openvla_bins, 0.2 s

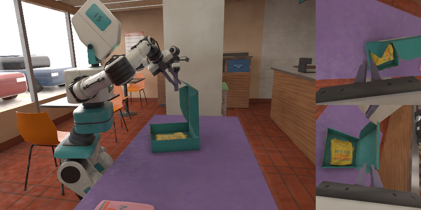R 98 -113 1122, 58 63 52, 79 -58 -18, 16. L 124 -106 1454, 6 100 -3, 5 -3 -100, 13. Base. Camera 529, -4 -97 -23

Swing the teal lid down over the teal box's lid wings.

132 142 102 123 121 151 27 128 128 128 128 128 128 27 128 128 128
